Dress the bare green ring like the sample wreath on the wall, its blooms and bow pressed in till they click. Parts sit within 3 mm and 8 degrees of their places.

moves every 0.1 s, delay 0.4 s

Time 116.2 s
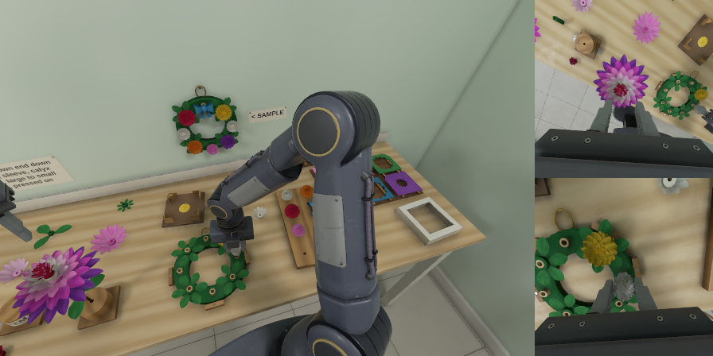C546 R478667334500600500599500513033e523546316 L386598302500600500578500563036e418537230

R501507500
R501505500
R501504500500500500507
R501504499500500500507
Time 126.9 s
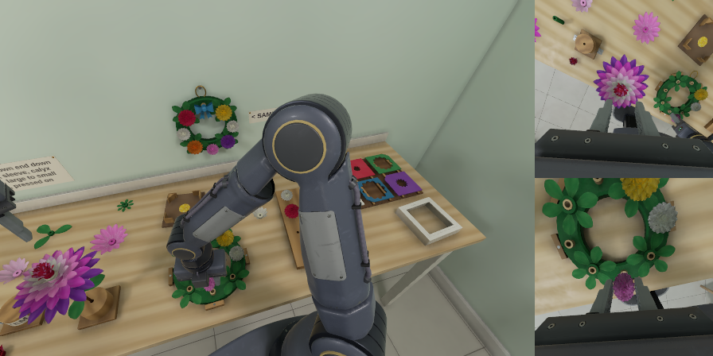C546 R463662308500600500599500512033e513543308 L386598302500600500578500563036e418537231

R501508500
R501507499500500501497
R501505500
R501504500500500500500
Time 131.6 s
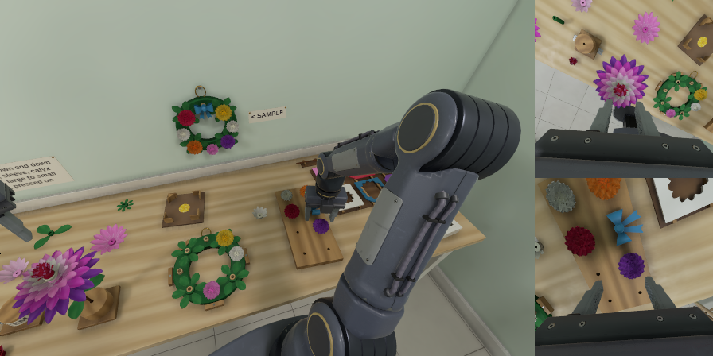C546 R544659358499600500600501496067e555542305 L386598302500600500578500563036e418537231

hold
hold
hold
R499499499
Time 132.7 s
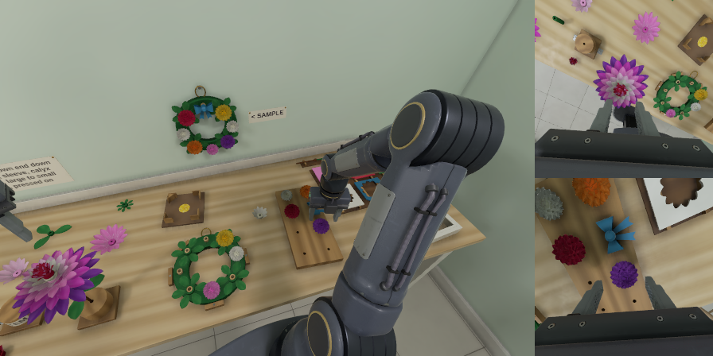C546 R546662360500600500600500496067e555544309 L386598302500600500578500563036e418537230

R500520499
R500515498
R501508498
R500502499
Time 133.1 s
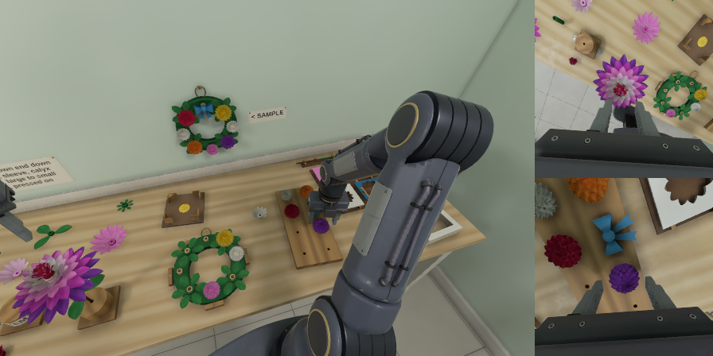C546 R546669359500600500600500496067e555547315 L386598302500600500578500563036e418537230

hold
R500499500500500500475
hold
hold
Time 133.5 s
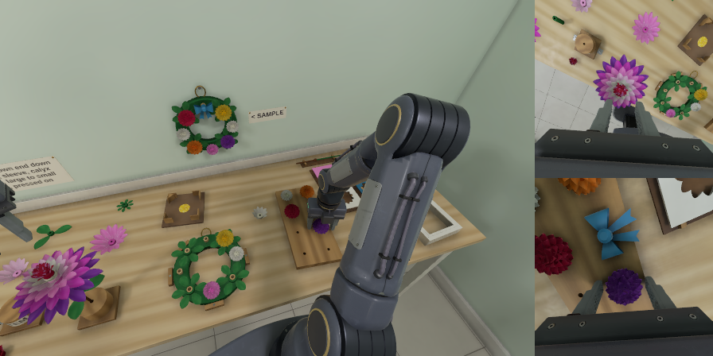C546 R547675359500600500600500496067e555549318 L386598302500600500578500563036e418537230

hold
hold
hold
hold
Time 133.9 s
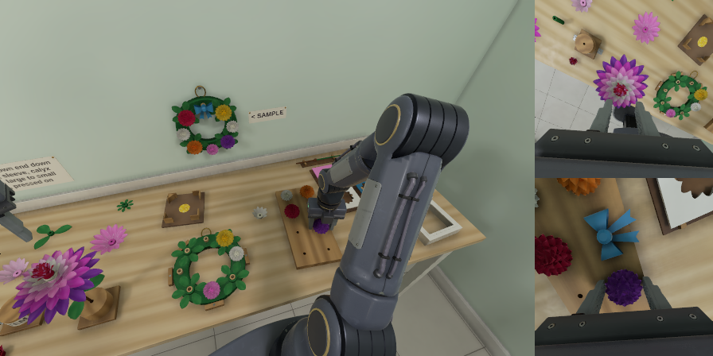C546 R547675359500600500600500496056e555549319 L386598302500600500578500563036e418537230

hold
hold
R500488499
R499476499500500500497
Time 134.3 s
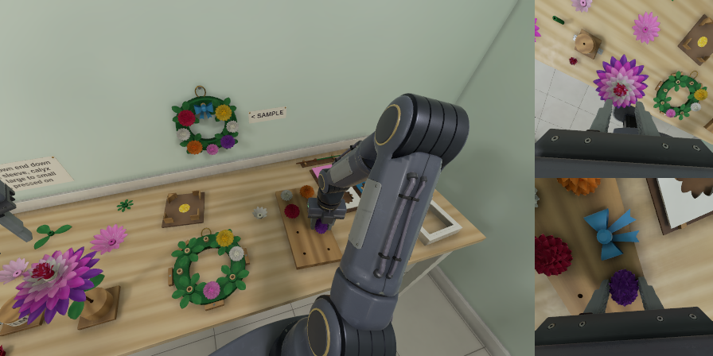C546 R547675359500600500600500496045e555549319 L386598302500600500578500563036e418537230

R496463497
R492456494
R479462488
R466473481
R457486476
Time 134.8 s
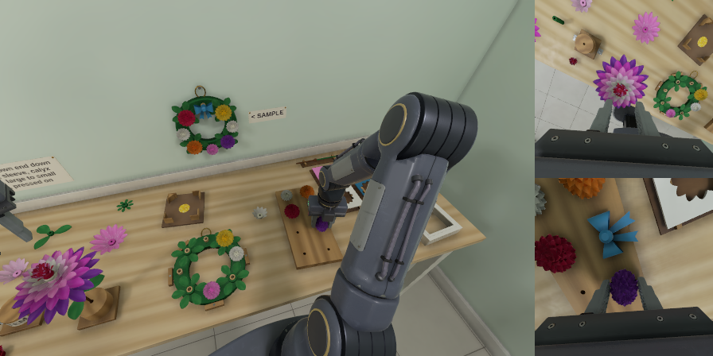C546 R546668359500600500600500495043e555545312 L386598302500600500578500563036e418537230

R456495475
R454499474
R454500474
R453500474
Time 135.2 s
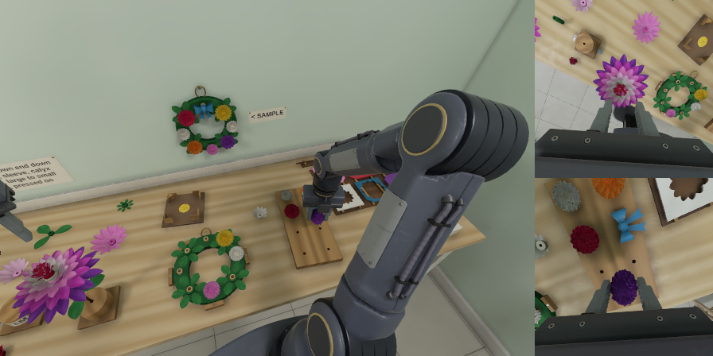C546 R538655355500600500600500495042e555541303 L386598302500600500578500563036e418537231

R454500474
R453499474
R454499474
R454500474
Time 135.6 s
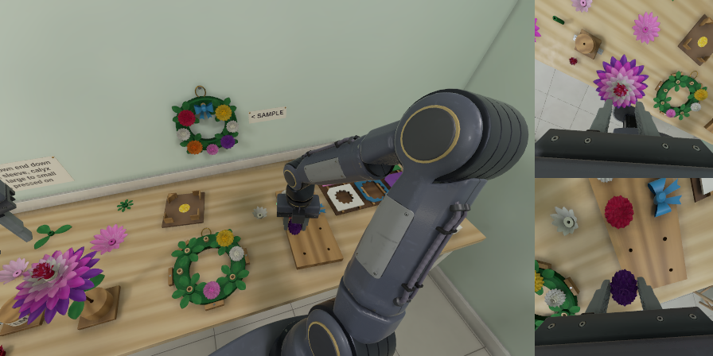C546 R519654345500600500600500496042e552539301 L386598302500600500578500563036e418537231

R454500474
R456501475
R459502477
R469505482
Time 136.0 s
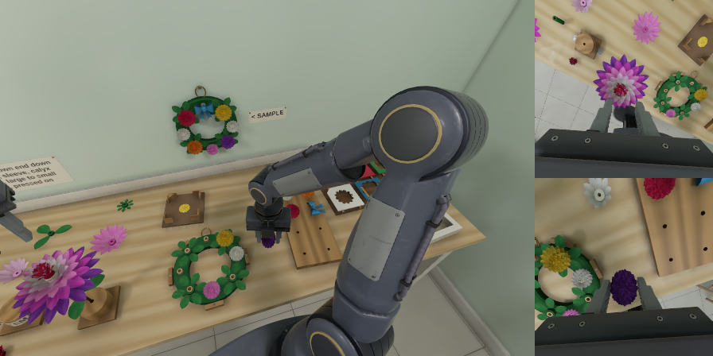C546 R497654333500600500600500496042e542539305 L386598302500600500578500563036e418537231

R481506489
R491504494
hold
hold
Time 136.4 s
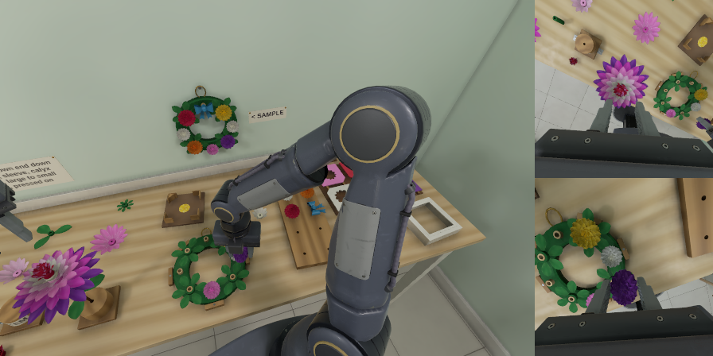C546 R481655324500600500600500495042e532540307 L386598302500600500578500563036e418537231

R502500500
R501501499500500500497
R501508496
R502515492
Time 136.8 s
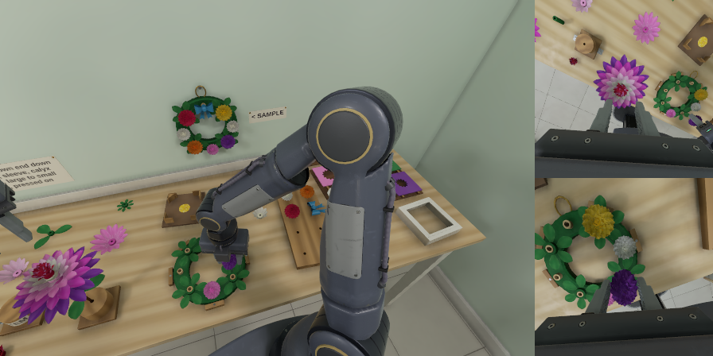C546 R476656321500600500600500495042e528540308 L386598302500600500578500563036e418537231

R502520490
R502522491
R501520495
R501517497e488507509
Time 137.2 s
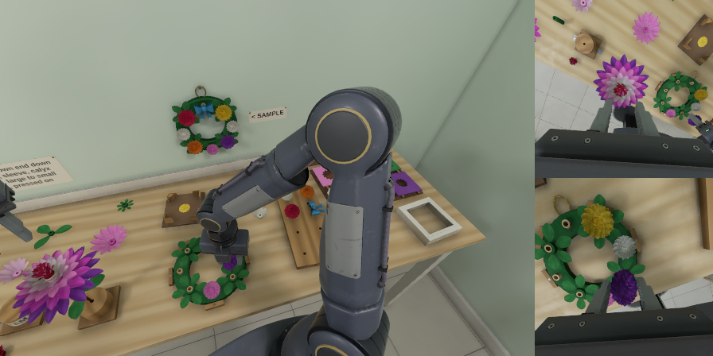C546 R476658321500600500600500495042e527541308 L386598302500600500578500563036e418537231

R501513499500500501497
R501511499
R501509500500500500497
R501507500
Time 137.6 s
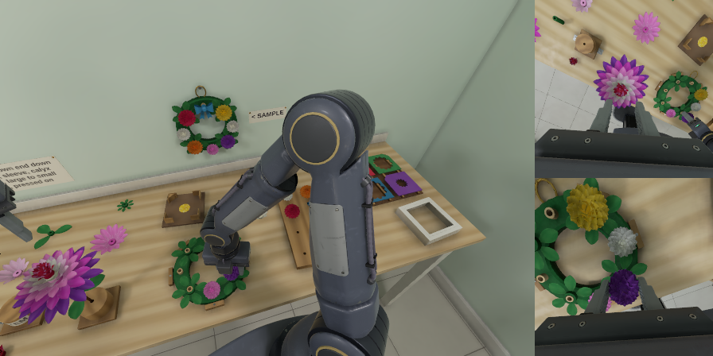C546 R476667318500600500600500495046e519544311 L386598302500600500578500563036e418537231

R501505500501500500497
R501505500
hold
R501505500500501500497
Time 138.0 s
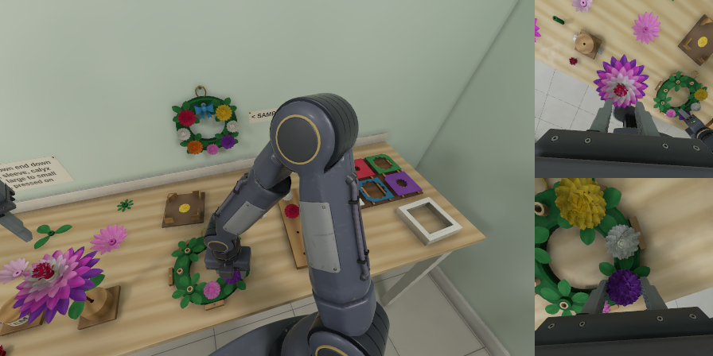C546 R476671318499600500600501496052e516545313 L386598302500600500578500563036e418537231

hold
R501503500500500500507
hold
hold
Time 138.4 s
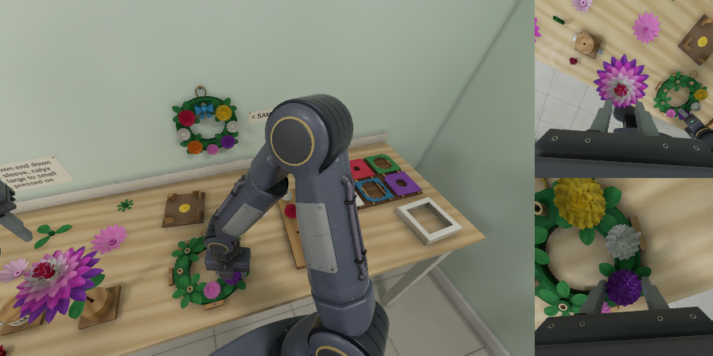C546 R476672318499600500600501496055e515546313 L386598302500600500578500563036e418537231

R501499500
R501496500
hold
hold
R501498499500500500500
